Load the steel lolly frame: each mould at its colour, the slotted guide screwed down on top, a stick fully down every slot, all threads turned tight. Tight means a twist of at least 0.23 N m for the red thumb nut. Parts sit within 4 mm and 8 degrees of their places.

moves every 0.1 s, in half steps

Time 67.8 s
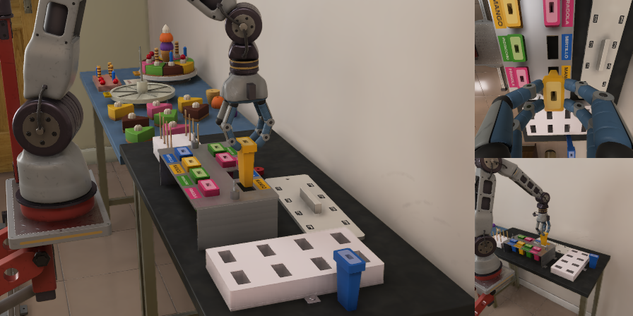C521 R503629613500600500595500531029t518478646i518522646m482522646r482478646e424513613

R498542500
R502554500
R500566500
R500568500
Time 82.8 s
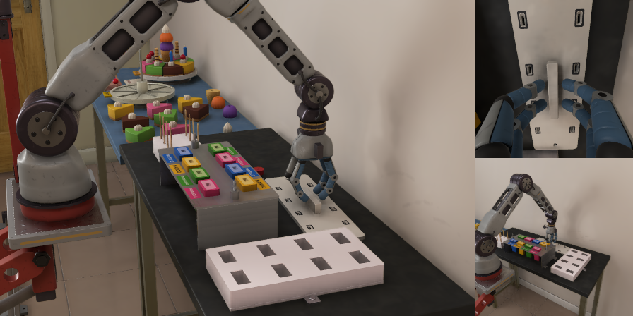C521 R541671638499600500597500525026t518479646i518521646m482521646r482480646e474543626

R500520500
R500508500
hold
hold
Rt500504500i500496500m500496500r500504500
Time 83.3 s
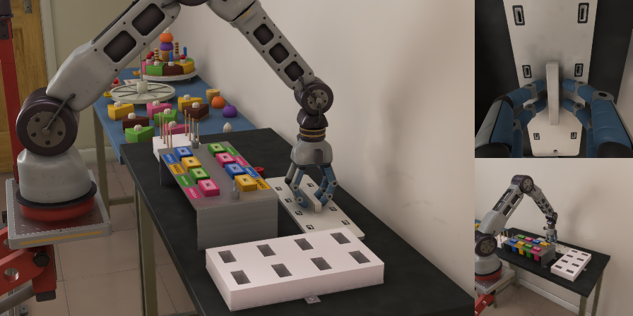C521 R541674637500600500597500525027t518479646i518521646m482521646r482479646e475544626

hold
Rt500504500r500504500
Rt500504500i500496500m500496500r500504500
Rt500504500i500496500m500496500r500504500
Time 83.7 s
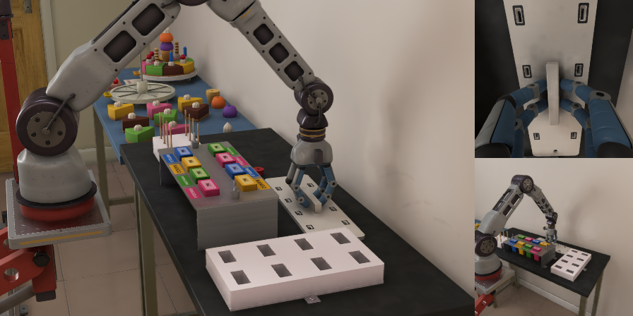C521 R541674637500600500597500525018t518483646i518517646m482517646r482483646e475544626

Rt500504500i500496500m500496500r500504500
Rt500499500i500496500m500496500r500505500
Rt500504499i500494498m500494498r500506498
Rt500511495i500485493m500485493r500515493
Rt500517492i500477489m500477489r500523488
